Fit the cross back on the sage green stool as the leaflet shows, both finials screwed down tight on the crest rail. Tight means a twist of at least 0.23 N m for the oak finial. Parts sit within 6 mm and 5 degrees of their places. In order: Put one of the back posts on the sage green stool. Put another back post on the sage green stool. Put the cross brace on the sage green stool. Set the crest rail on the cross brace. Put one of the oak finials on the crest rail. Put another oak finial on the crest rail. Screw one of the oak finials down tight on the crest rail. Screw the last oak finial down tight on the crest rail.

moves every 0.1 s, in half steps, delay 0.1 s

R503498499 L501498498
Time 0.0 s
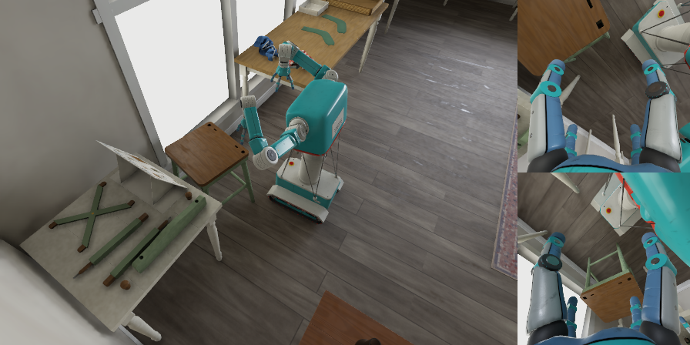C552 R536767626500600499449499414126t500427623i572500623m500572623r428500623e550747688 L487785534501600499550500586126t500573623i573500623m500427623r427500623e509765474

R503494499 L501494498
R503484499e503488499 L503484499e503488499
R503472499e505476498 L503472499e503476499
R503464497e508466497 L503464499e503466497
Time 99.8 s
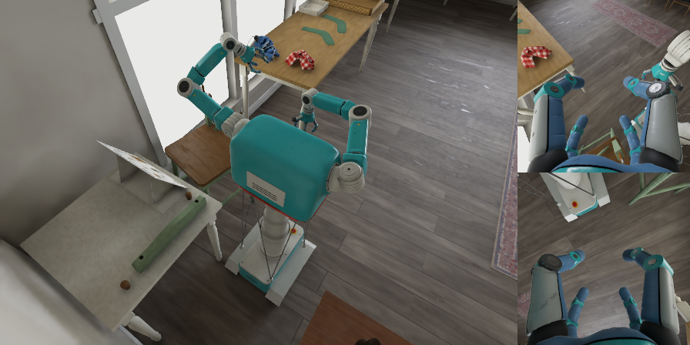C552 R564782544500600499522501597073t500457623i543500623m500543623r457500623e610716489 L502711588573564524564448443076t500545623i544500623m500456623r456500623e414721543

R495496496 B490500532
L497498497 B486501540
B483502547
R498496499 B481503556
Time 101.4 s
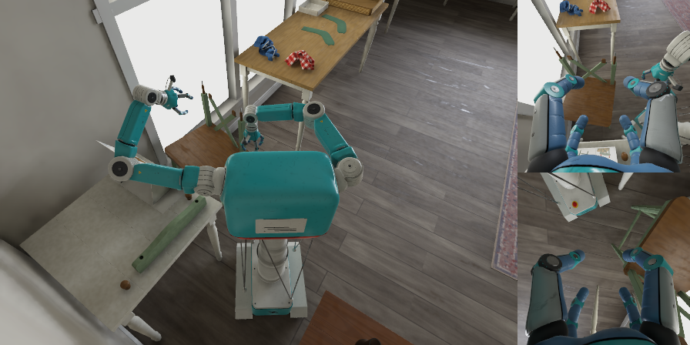C552 R487782506500600500454500589073t500457623i543500623m500543623r457500623e555717494 L411711500540564566586448498076t500545623i544500623m500456623r456500623e373722406

B478519599
B479521592
B481523584
B483524579
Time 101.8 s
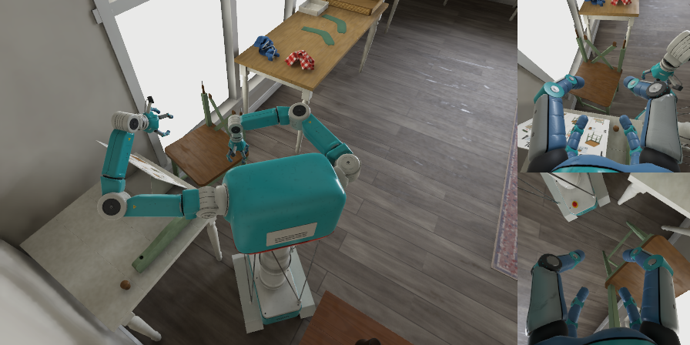C552 R471782489500600500437500578073t500457623i543500623m500543623r457500623e541717491 L398711467526564572584448515076t500545623i544500623m500456623r456500623e379722369

B486525573
B488527564
R501496502 B490528555
L501498502 B493529546
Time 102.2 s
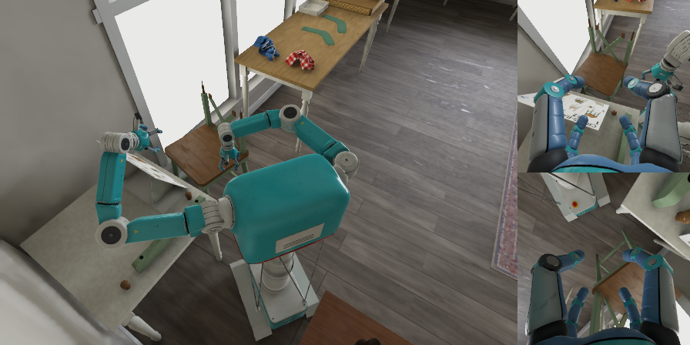C552 R464782478500600500429500570073t500457623i543500623m500543623r457500623e534717489 L394711449518564575582448524076t500545623i544500623m500456623r456500623e384722353

L500496502 B496530531
R500498500500502500500 B499531516
B500532513
R502498500 B502533512
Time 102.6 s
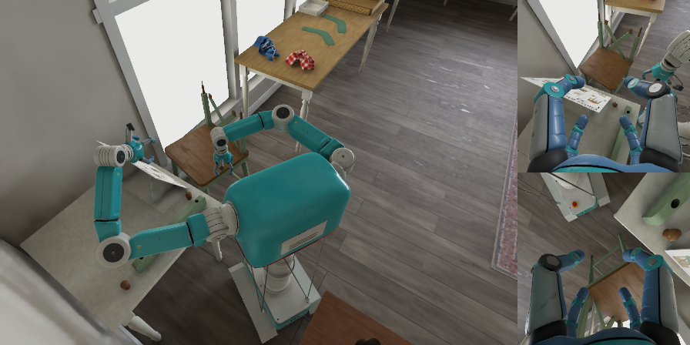C552 R456782471500600500422500563073t500457623i543500623m500543623r457500623e525717489 L389711435510564576579448533076t500545623i544500623m500456623r456500623e390721337

B503534522
B505535523
B506536528
B507537536
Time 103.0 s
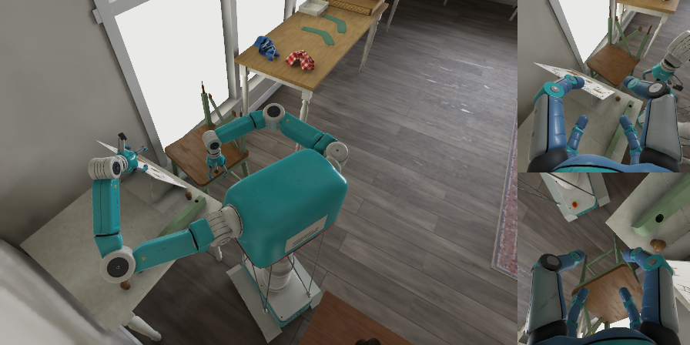C552 R447782466500600500415500553073t500457623i543500623m500543623r457500623e511717492 L385711421501564577575448542076t500545623i544500623m500456623r456500623e398721323

R500496498 B509539542
B510541547
B510542552
R500496498 B511544556
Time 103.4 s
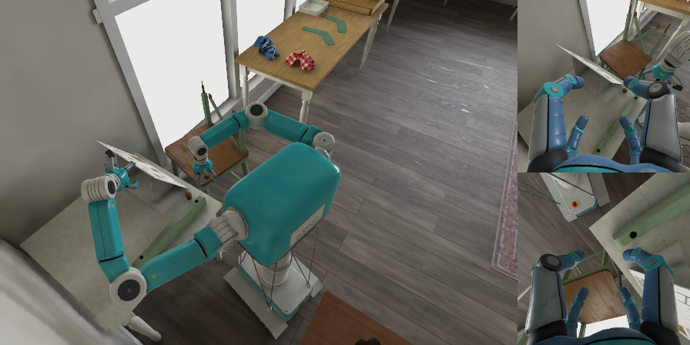C552 R432782455500600500407500536073t500457623i543500623m500543623r457500623e489717493 L380711399486564576565448556076t500545623i544500623m500456623r456500623e413721305

L503496496 B512547558
B511549558
B511551557
B511554554
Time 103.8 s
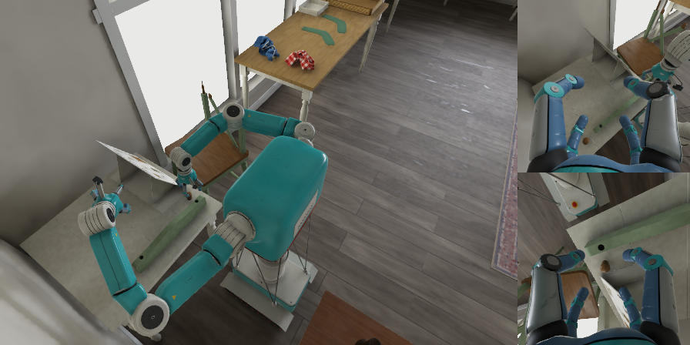C552 R417782438500600500401500513073t500457623i543500623m500543623r457500623e463717489 L379711372468564570550448569076t500545623i544500623m500456623r456500623e434721288

R500498500 B510556550
B510559546
B511561538
B511563530
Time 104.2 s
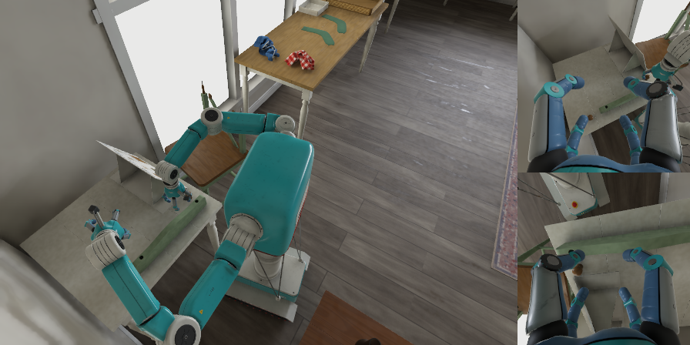C552 R409782421500600500400500492073t500457623i543500623m500543623r457500623e444717480 L386711348454564562534448578076t500545623i544500623m500456623r456500623e455721278

B512564523
L500496500 B512565515
L499496502 B511566506
B509567496
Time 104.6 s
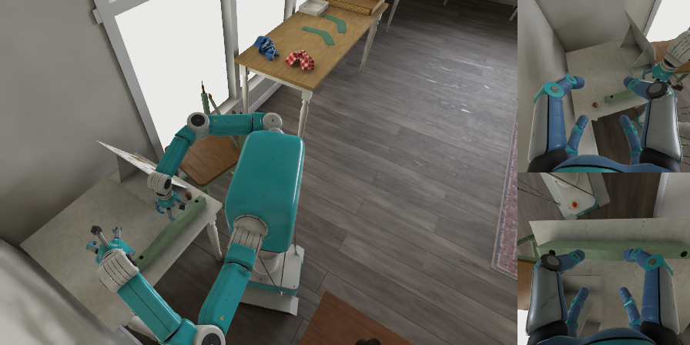C552 R404782410500600500402500479073t500457623i543500623m500543623r457500623e433717474 L390711335447564556524448582076t500545623i544500623m500456623r456500623e467721274

R501496501 L501498501 B506568486
L504496501
hold
hold
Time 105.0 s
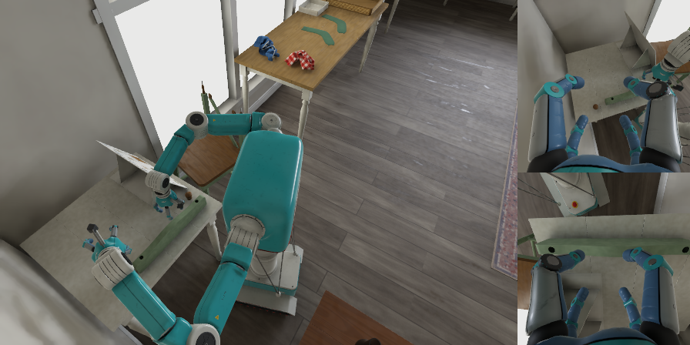C552 R403782416500600500401500485073t500457623i543500623m500543623r457500623e437717479 L385711342450564559529449581076t500545623i544500623m500456623r456500623e458721277

R505496494 L506496492
hold
hold
hold
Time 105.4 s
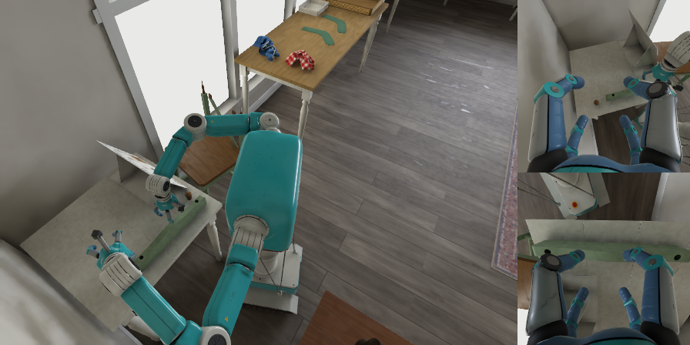C552 R404782409500600500402500478073t500457623i543500623m500543623r457500623e432717474 L391711334446564555523448582076t500545623i544500623m500456623r456500623e467721274

hold
hold
R501518496 B501500504
R498542490 L504498495
